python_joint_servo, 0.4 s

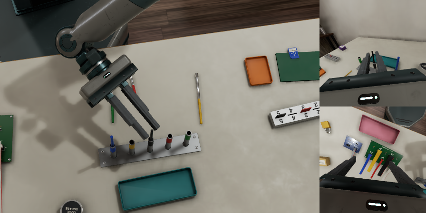R joints 103 58 -93 97 -82 97 -141, 604 -399 174, 0 0 -100, 0 100 0, 128. L joints 100 10 -124 100 -151 96 127, 781 99 131, 88 37 -28, 39 -92 0, 22. Torso joints 637. Camera 1145 -68 1258, -34 17 -93, 34 94 5
right.servo_j([1.801, 1.006, -1.626, 1.689, -1.433, 1.693, -2.454])
right.gripper.move(0.128)
left.servo_j([1.740, 0.170, -2.158, 1.739, -2.641, 1.676, 2.219])
left.gripper.move(0.022)
torso.move(0.637)

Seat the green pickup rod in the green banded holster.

right.servo_j([1.802, 1.008, -1.625, 1.691, -1.433, 1.693, -2.453])
left.servo_j([1.742, 0.171, -2.154, 1.742, -2.639, 1.677, 2.218])
